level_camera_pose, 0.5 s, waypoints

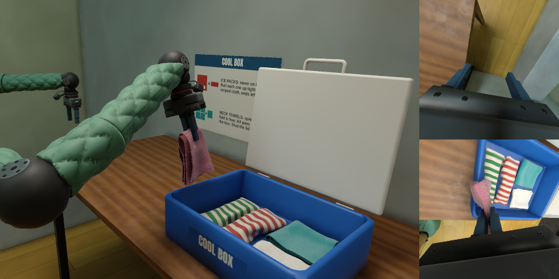R -41 240 876, 28 95 -13, 88 -31 -36, 7. L -722 378 1655, 0 100 1, -72 -1 70, 79. Camera 525, 1 27 96, 100 -3 0
R490560469528595487588469464007 L320595664500600501428499570079

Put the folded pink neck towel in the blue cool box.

R528562436531592474570460441000 L320594664
